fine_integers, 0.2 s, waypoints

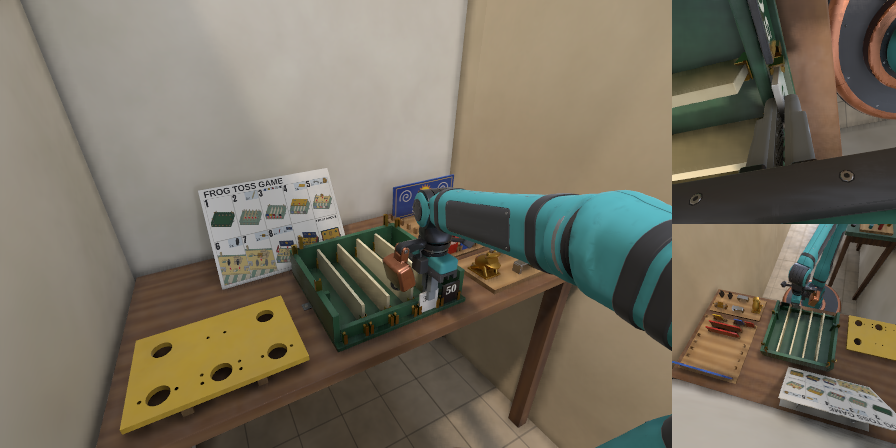R 393 -105 864, 0 1 -100, -100 2 0, 4. Base. Camera -72 333 1354, 83 -36 -43, -43 -90 -6
39338,-10500,86396,-21965,22363,33,381,0,0,0

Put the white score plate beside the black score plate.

39338,-10498,86306,-21957,22358,56,2098,1,-9,0
